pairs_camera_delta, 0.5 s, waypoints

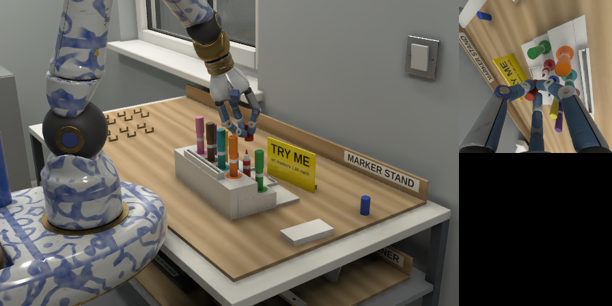R 37 -54 1314, 36 84 41, -88 16 44, 11, tips 0 -10 148, 8 5 147, -16 14 148. Base. Camera 612, -2 -93 -37

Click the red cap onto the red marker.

position x=-8 y=+10 z=+3 rotation rx=-0.2 ry=-0.1 rz=+0.8 grip=-11 thumb thumb_x=+0 thumb_y=+9 thumb_z=-4 index index_x=+0 index_y=+0 index_z=+0 middle middle_x=+10 middle_y=-12 middle_z=-6 | base forward=+0 left=+0 turn_left=+0.0
